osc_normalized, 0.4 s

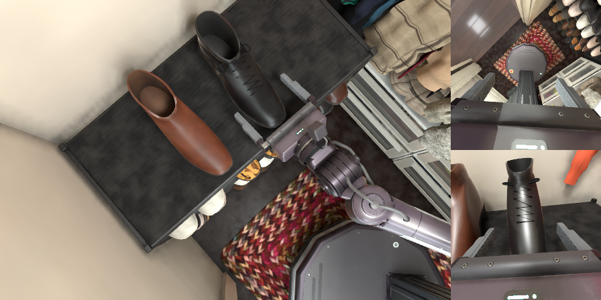R 453 -494 1000, 68 -68 -26, -71 -70 -1, 110. L 295 34 1170, 0 0 -100, 0 -100 0, 110. Camera 508 -280 1912, 1 -12 -99, -100 -7 -1

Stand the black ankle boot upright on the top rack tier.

[-0.341, 0.172, 0.306, 0.000, 0.000, 0.000, -0.99, -0.002, 0.002, 0.000, 0.000, 0.000, 0.000, -1.00]
